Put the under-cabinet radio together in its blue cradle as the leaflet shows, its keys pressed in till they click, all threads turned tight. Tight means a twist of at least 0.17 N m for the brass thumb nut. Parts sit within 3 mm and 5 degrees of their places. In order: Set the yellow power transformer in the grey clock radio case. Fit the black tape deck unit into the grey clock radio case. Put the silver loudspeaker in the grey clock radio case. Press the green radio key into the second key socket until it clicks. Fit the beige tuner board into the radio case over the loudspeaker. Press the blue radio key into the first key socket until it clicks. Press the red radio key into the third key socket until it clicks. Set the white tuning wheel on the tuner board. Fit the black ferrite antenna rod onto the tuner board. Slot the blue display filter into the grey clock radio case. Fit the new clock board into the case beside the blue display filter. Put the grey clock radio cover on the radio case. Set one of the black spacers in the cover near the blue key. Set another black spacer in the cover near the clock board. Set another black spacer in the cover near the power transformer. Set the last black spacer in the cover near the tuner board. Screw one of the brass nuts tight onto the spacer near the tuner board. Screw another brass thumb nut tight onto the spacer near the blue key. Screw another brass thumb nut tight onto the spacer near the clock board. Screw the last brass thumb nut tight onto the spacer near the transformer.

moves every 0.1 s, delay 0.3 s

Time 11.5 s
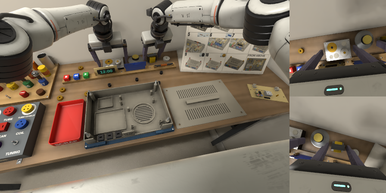C555 R505612398489594532595500531075e556527319 L454612385495597523598500520128e436532298 E490555

R500500500500500500490 L500500500500500500460
R500500500500500500490 L500500500500500500460
L500500500500500500460
hold
hold
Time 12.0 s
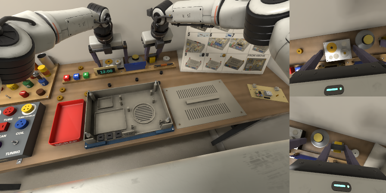C555 R505612398489594533595500531054e557528319 L454614385495597523598500520128e436533298 E490555

L500500500500500500460
L500500500500500500490
L500500500500500500490
L500500500500500500490
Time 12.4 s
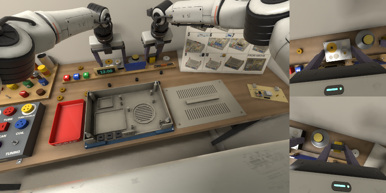C555 R505612398489594532595500531054e557528319 L454614385495597523598500520110e436533298 E490555

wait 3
L500498500
L500489500
L500476500500499500500
L500462499500498500500
L501453497500496499500
L501456491499491497500
L501466486498486496500
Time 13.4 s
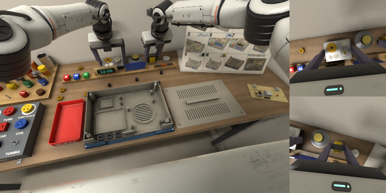C555 R505612398489594532595500531054e557528319 L454607385495597523598500521110e435527298 E490555

L501481484498483496500
L502492484498483496500
L502498484498483496500
L502499484498482496500
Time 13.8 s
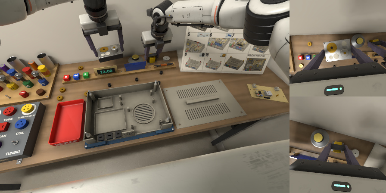C555 R505612398489594533595500531054e557528319 L455590380495598521593496537110e431516296 E490555

L502499483498482496500
L501499483497482496500
L501498484497482496500
L502498484498482497500
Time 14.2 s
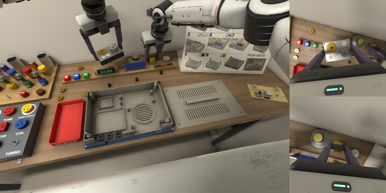C555 R505612398489594532595500531054e557528319 L456589373496598517579492561110e426511294 E490555

L502498483498482498500
L502499483497482497500
L501499484497482497500
L501498484497482498500
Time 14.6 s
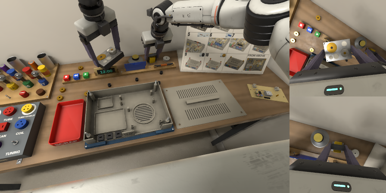C555 R505612398489594533595500531054e557528319 L456589366497599513559491581110e423507292 E490555

L502498483497482498500
L502498483498482498500e490496496
L502499484498482498500
L502499484497482498500
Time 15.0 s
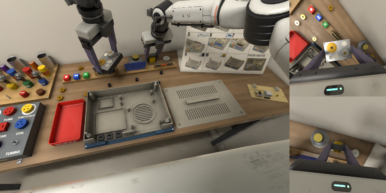C555 R505612398489594532595500531054e557528319 L457588358498600508533493594110e420504290 E490555

L502498484497482499500
L502498483497482499500
L502499483497482499500
L501499484497482499500
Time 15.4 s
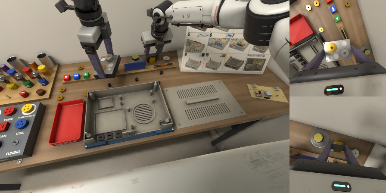C555 R505612398489594532595500531054e557528319 L458588351499600504506496600110e417502288 E490555

L501498484497482499500
L502498484497482500500e492498496
L502498484497482500500
L502499483497482500500
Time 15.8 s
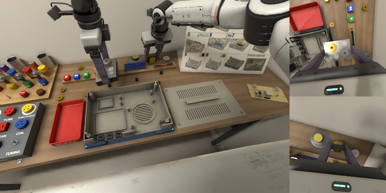C555 R505612398489594533595500531054e557528319 L458588344500600500477500597110e415499286 E490555

L502498483497482500500
L502498483497482500500
L501498484497482501500
L502498484496482501500e497497496
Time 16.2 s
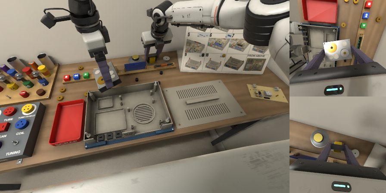C555 R505612398489594533595500531054e557528319 L459588336501600496451504587110e413497284 E490555

L502499484496482501500e493501497
L502499484497482501500
L502498483497483501500
L502498483497483502500
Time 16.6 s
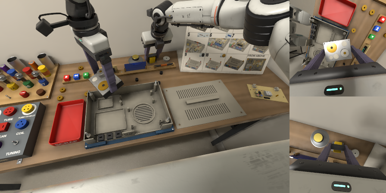C555 R505612398489594533595500531054e557528319 L460587330502600491431507572110e412495282 E490555

L501498484496482502500
L501498484496482502500e496497496
L501499484497482502500e493500497
L502499484497482502500e495499497
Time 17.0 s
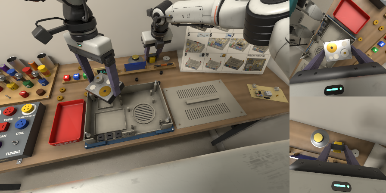C555 R505612398489594533595500531054e557528319 L461587322503599487412509547110e410493280 E490555

L502498484496482503500e499495496
L502498484496482503500e502492495
L502499484496483503500e499495495
L501500484497484503500e494502498
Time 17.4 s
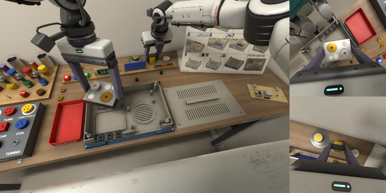C555 R505612398489594532595500531054e557528319 L461587315504598483402507520110e408492278 E490555

L501500491498490502500e494503500
hold
hold
L500499500
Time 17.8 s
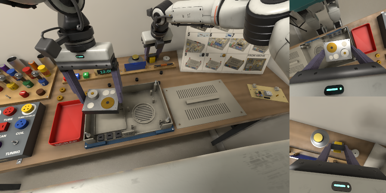C555 R505612398489594532595500531054e557528319 L462586308504598479400503495110e407491277 E490555

L500501499500499500500
L500513494499493501500
L501526489498488502500e499511507
L501533491498491502500e497520512
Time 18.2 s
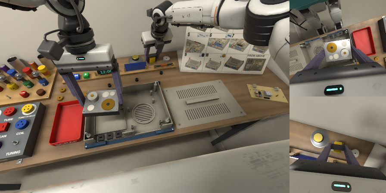C555 R505613398489594532595500531054e557528319 L462587308504598478400503494110e407491277 E490555

L501534495499495501500
L500528498
L500520499e499515508
L500511500e496514505
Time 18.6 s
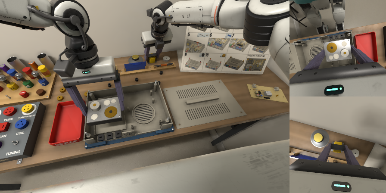C555 R505612398489594532595500531054e557528319 L463599304505597476402500481110e406498281 E490555

L500504501500500500500e496509502
hold
L500500500
hold
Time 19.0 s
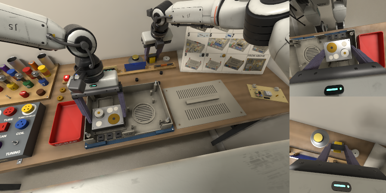C555 R505612398489594533595500531054e557528319 L463607304505597476402500480110e405503284 E490555

hold
L500502500
L500504500
L500506500
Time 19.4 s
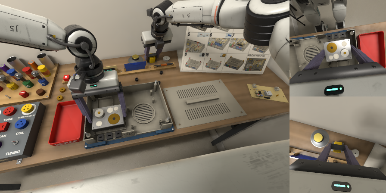C555 R505612398489594533595500531054e557528319 L463607304505597476402500480110e405503284 E490555

L500506500501500500500
L500507500
L500506500
L500504500
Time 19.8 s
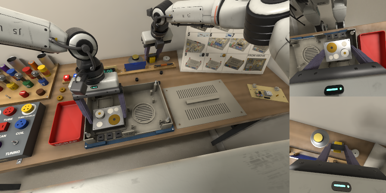C555 R505612398489594532595500531054e557528319 L463609304505597477402500480110e406504285 E490555

L500501500
hold
hold
L500500500500500500510
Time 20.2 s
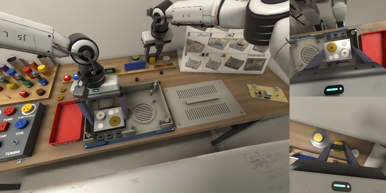C555 R505612398489594532595500531054e557528319 L463612304505597477402500480110e406505285 E490555

L500500500500500500509
hold
hold
hold
hold
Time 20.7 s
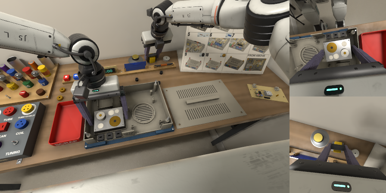C555 R505612398489594533595500531054e557528319 L463612304505597477402500480119e406505285 E490555

R500494500
R500483499
R496469495 L500493500
R490458486 L500482499
R482460475500501500500 L496471501500502500500
R476470466500502500500 L491462505501505499500
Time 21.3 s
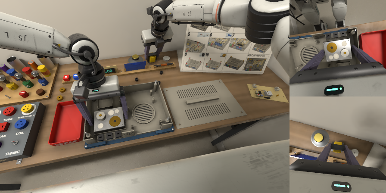C555 R505609397489594532595500531054e557526319 L462612304505597477402500480119e406505285 E490555

R472482460500502499500e495472492 L481466510502509498500
R470489457499502500500e490475492 L470480515502514498500
R468492456499502500500 L464491519503517497500
R469494456 L462494520503519497500
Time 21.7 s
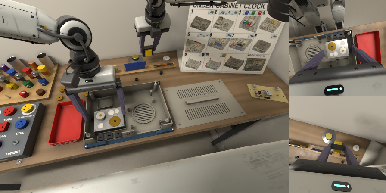C555 R496593385490594533596500529054e558510315 L460598306505598478401502485119e400499279 E490555

R469493455500502500500 L462493520503519497500
R469493455 L462493520504518498500
R469493456500502500500 L462493520504518498500
R469493456499502500500 L462493520503519498500e488504491
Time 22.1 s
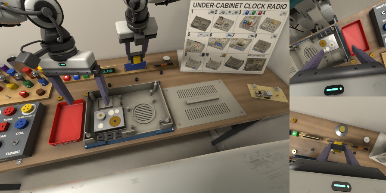C555 R484590368491594533596499527054e554504313 L446593313504598481401506508119e393502275 E490555

R469494456499502500500 L462493520503519498500e491503493
R469494456500502501500 L462493520504519499500
R470502457 L462493520504519499500
R472514461500501500500 L463492520504519499500
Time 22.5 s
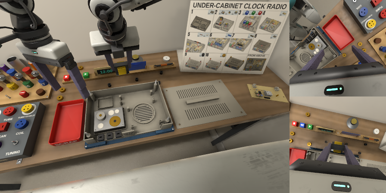C555 R471587348493594533597499524054e544497309 L429590322503599485407509536119e386505271 E490555

R479526470e470507492 L465493519503517499500
R488533482499501500500e477511496 L470494516502515499500
R496532492e487516503 L476496513502513500500
R499525498500500501500e496518508 L482496510502510500500
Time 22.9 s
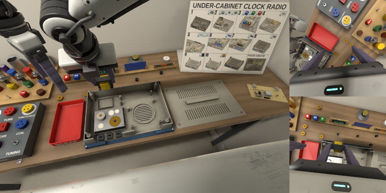C555 R456591328493594534598499521054e527496303 L410586332502600490424508565119e382509268 E490555

R500516500e500515508 L488497507502506500500
R500507500e500509505 L494499503
R500502500 L498500501500501501500
R500500500
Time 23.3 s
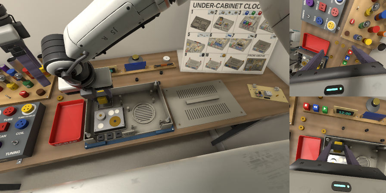C555 R454603325493594533598500520054e524502304 L400585336502600492436507576119e382510269 E490555

L500500500500500500500
hold
hold
hold
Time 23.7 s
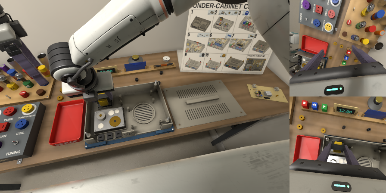C555 R454605325493594533598500520054e524505305 L399584337501600493438506578119e382510269 E490555

R500501500
R500503500501501500500e500507503
R500506500e501511505
R500508500500500500500e501510505
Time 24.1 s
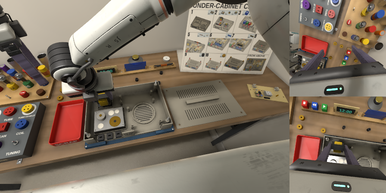C555 R454606325493594533598500520054e524505305 L399584337501600493438506578119e382510269 E490555

R500508500
R500507499
R500504499
hold
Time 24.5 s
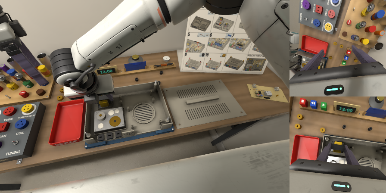C555 R454609325493594534598500520054e524508307 L399584337501600493438506578119e382510269 E490555

hold
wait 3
R501499498
hold
hold
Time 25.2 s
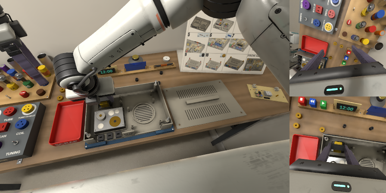C555 R454610325493594534598500520054e524510307 L399585337501600493438506578119e382510269 E490555

hold
R500500499500500500510
R500500499500500500508
hold
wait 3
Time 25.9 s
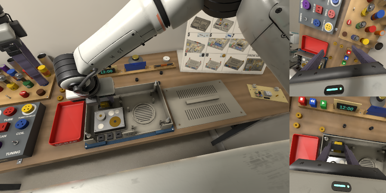C555 R454610325493594534598500520054e524509307 L399585337501600493438506578119e382510269 E490555

R500500501
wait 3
R500494500
R500484500
R501471501
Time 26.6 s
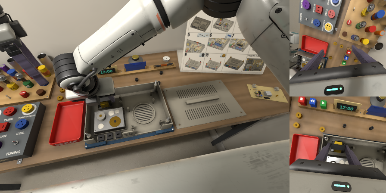C555 R454610325493594534598500520062e524509307 L399585337501600493438506578119e382510269 E490555

R501460503
R505465513
R513482532501500500500
R518496545502500500500
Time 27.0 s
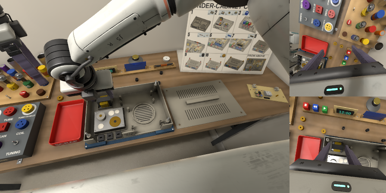C555 R454598325493594534598500520062e527504307 L399585337501600493438506578119e382510269 E490555

R519503549
R519505549502500500500
R520506549503500501500
R519505549
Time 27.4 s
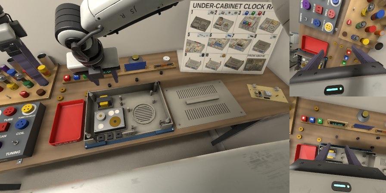C555 R460594339493593536598500520062e534503309 L399585337501600493438506578119e382510269 E490555

R519505549502500500500
R519505548503500500500e507512505
R519505548e505514505
R519504549502500501500e504516505
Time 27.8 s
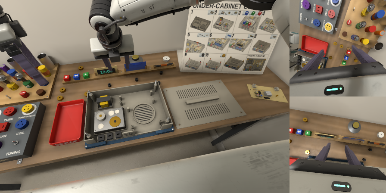C555 R469596362492592538598500520062e541509314 L399584337501600493438506578119e382510269 E490555

R519505548503500501500e502518505
R517506543
R513508535502500500500
R509511524
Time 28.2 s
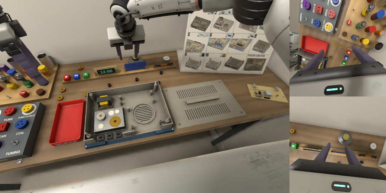C555 R478599386492591541598500520062e544518317 L399584337501600493438506578119e382510269 E490555

R504515513
R501513505
R500507501
R500503500
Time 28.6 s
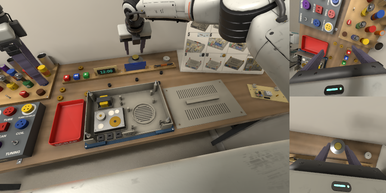C555 R483604397491590542598500520062e541526317 L399584337501600493438506578119e382510269 E490555

hold
hold
hold
R500505500 L508505507501504500460
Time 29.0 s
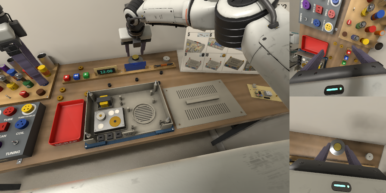C555 R483606397491590543598500520062e541528318 L399584337501600493438506578119e382510269 E490555

R500511500 L516512515502508500460
R501514501 L523519524502512500460
R500511501501500501460 L529523530502516500500
R500507500501500501460 L533526533503518500460
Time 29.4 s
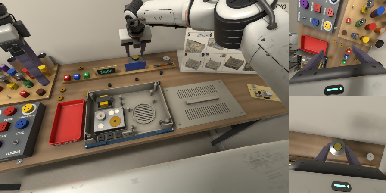C555 R483608397492590542598500520062e540529318 L402587341501600494443505582119e384511272 E490555

R501502500500500500460 L533526533504517500460
L529523529503515500466
R499500500500500500460 L524519524503513500500
R500500500500500500461 L517517517502509500500
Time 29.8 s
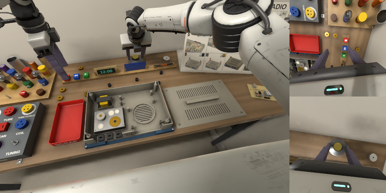C555 R483612398491590543598500520056e541531318 L416598354500600497465503594079e396519284 E490555

L510515511502505500500
L504511505
R499498500 L501506501
R500490500 L500502500500500500500
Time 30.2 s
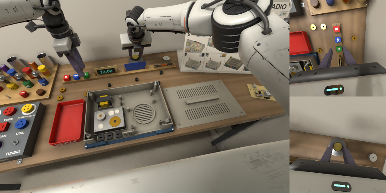C555 R483611398491590543598500521039e541531318 L424606362500600500479500598045e406525291 E490555

R500478499
R501466494 L500499500
R502459486
R504464473
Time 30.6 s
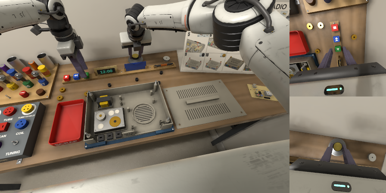C555 R483607397491590543598500521039e542528318 L424607362500600500480500598045e406526291 E490555

R505474460
R507487453e525467492
R508496450
R507502448
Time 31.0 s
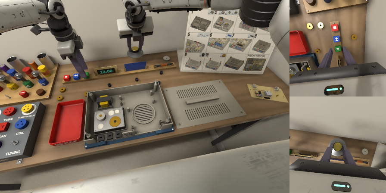C555 R484593388491590544598500521039e548517317 L424607363500600500480500598045e406526291 E490555

R507502449
R507502449
R507502448
R508503449e505484491
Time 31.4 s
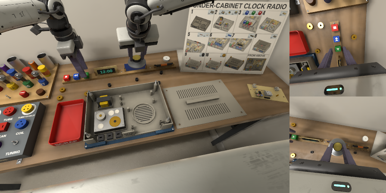C555 R488591364491589544598500521039e560503312 L424607363500600500480500598045e406526291 E490555

R507502449
R507502448
R507503449
R506506451
